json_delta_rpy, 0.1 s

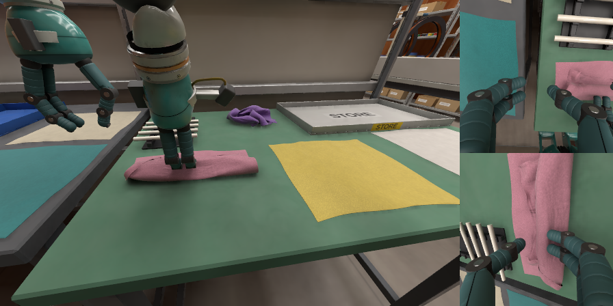R 471 29 46, 37 0 -93, -93 1 -37, 30, tips 0 -24 146, 12 23 147, -12 23 146. L 507 192 101, -2 -1 -100, 1 -100 1, 30, tips 0 24 146, 12 -23 147, -12 -23 146. Base. Head -9 31. Camera 197 -13 201, 84 -13 -52, -15 -99 0

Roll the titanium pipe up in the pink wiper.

{"right": {"position": {"x": 2.4, "y": 0.3, "z": 0.4}}}
